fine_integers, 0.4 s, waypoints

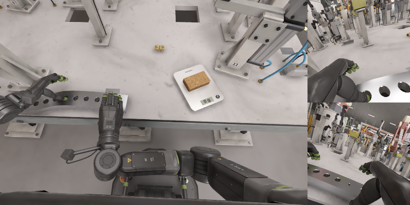R 357 200 87, 55 31 -78, 83 -10 54, 96, tips 15 -11 123, 21 105 124, 4 106 125, -13 106 122, -28 103 102. L 462 428 39, 26 -37 -89, -96 -16 -22, 79, tips 16 -5 127, 21 -99 126, 4 -99 125, -13 -100 122, -27 -97 106. Camera 179 6 586, 39 2 -92, 4 -100 -1
35728,20014,8661,19883,19839,9601,9600,1486,-1083,12345,2110,10460,12426,395,10552,12530,-1252,10565,12166,-2813,10332,10225,46212,42755,3909,22065,-19643,6935,7932,1607,-492,12666,2059,-9925,12551,370,-9923,12530,-1298,-10009,12155,-2734,-9666,10619

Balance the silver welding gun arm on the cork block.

35728,20009,8680,19878,19825,9597,9600,1481,-1082,12352,2112,10465,12424,395,10533,12532,-1255,10569,12163,-2815,10336,10223,43482,42731,3444,22009,-19648,6821,9600,1056,2863,11511,2054,-9921,12553,373,-9941,12530,-1295,-10027,12152,-2793,-9982,10441
